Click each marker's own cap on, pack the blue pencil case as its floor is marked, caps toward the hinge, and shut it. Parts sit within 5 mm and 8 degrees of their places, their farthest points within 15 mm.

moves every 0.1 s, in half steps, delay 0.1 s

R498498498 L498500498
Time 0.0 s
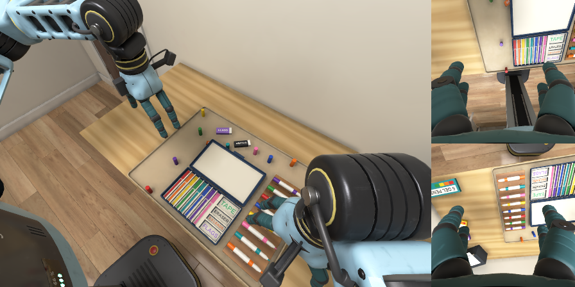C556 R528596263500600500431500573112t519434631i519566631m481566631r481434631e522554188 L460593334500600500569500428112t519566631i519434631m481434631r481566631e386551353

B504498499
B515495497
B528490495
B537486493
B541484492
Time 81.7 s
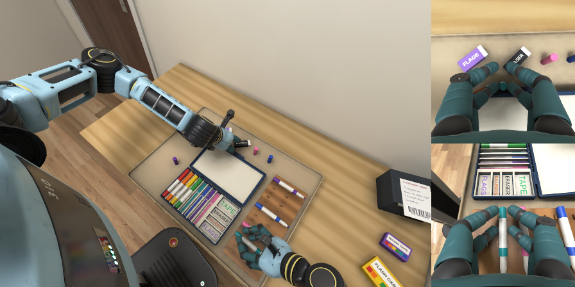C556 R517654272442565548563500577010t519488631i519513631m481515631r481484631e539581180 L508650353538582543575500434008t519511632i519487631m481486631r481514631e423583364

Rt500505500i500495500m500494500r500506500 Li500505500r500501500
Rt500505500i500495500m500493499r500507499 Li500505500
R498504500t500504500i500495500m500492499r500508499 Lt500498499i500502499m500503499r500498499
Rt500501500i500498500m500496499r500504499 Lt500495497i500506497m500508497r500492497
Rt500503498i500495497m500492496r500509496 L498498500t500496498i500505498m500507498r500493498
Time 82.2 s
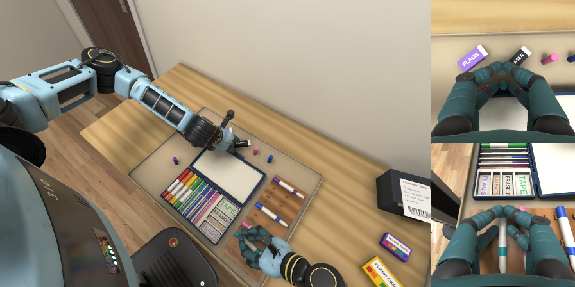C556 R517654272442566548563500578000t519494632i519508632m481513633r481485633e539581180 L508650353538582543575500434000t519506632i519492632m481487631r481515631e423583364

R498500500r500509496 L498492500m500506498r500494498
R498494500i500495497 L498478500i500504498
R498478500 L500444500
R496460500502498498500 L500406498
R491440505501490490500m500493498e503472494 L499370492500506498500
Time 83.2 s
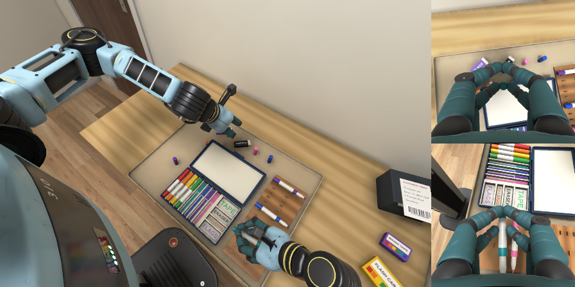C556 R514641274446573541550488586000t519494631i519507631m481512632r481486632e540576179 L508622349544582536565498424000t519504631i519492631m481488631r481514631e418571368

R465496532511440434500 L499482424492584497500
R467506532513440434500 L499492422492586497500i500504498
R469510532513440434500 L499498420489586495500
R471512529512440432500e523510578 L499500420489586495500
R473512531512440432500 L499500420489586495500t500498499
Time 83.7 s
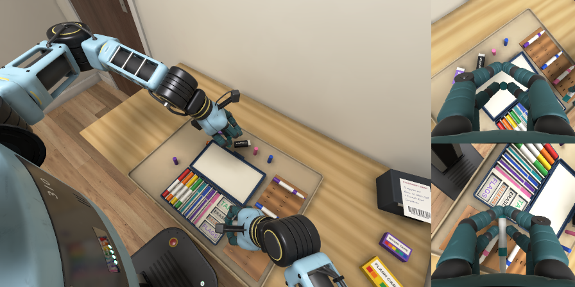C556 R508641280468590530502469595000t519494631i519507631m481512632r481486632e545578191 L509618333556583503515493401000t519504631i519492631m481488631r481514631e411569369

R477514531512440432500 L497498420489586495500
R482514532512440432500 L497498420489586495500
R484514532512440432500t500502499 L497500420489586495500i500503498
R486516532512440432500 L497502422489584495500
R486520532513442434500 L497502424490580497500
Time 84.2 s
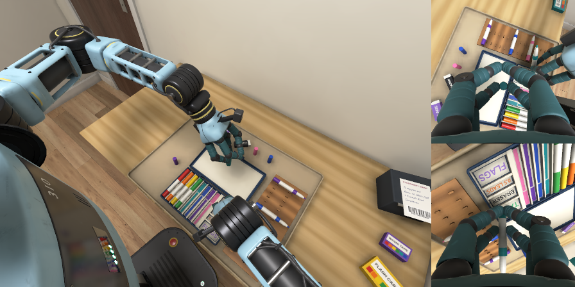C556 R504644287500595531450473582000t519494631i519507631m481512632r481486632e548581208 L508618317548581466458487410000t519505631i519492630m481488631r481514631e413571368

R489524529511446438500i500497498 L497502436490568497500
R491526527510452447500 L498502450492552497500t500498499i500504499
R494524521508464461500e493508547 L498502468496532498500e527508489
R495520513505476473500 L498502482498518498500e514500496
R497514506
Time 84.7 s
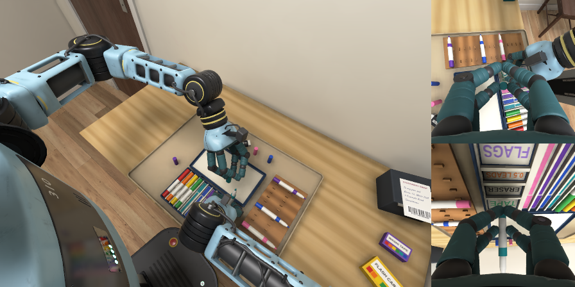C556 R503649293524588542417495556000t519494631i519507630m481512632r481486632e547584221 L508618305530577444424484437000t519504631i519491630m481488631r481514631e421576366

R498510500
L498498498500500500500
hold
hold
hold
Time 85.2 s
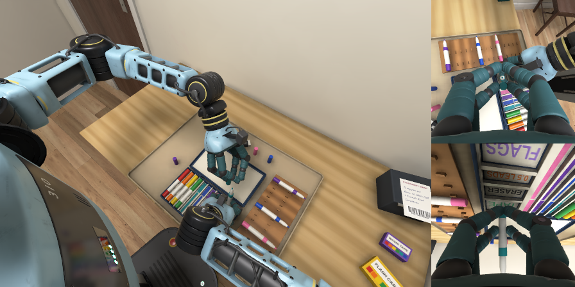C556 R503651294527586544414500552000t519494630i519507630m481512632r481486632e546585224 L508618304528577443422484440000t519504631i519491631m481488631r481514631e422575366

L500500500
hold
hold
R500500498
Ri500496499
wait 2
L507498491
L514500482498500498500
L514504480
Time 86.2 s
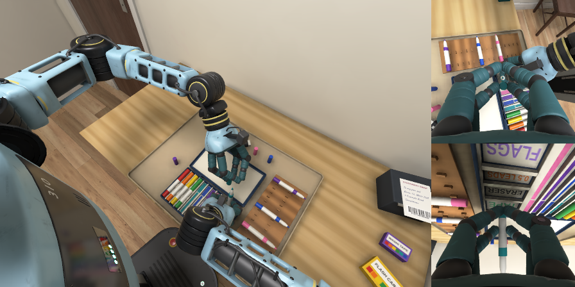C556 R503651294527586544414500552000t519494630i519507631m481512632r481486632e546585223 L508618304528577443422484440000t519504631i519491631m481488631r481514631e422575366

L508512483
R498500498 L503524490
R498504498 L497536492
R498506500 L495542493
R498506500 L495542493
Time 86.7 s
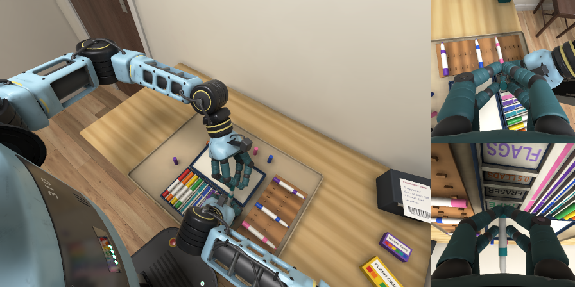C556 R503651294527586544414500552000t519494630i519507631m481512632r481486632e546585223 L510623301528576442422484440000t519504631i519491631m481488631r481514631e425577365

R500506500 L495534494
R500504498 L495526494
Li500503498
hold
hold
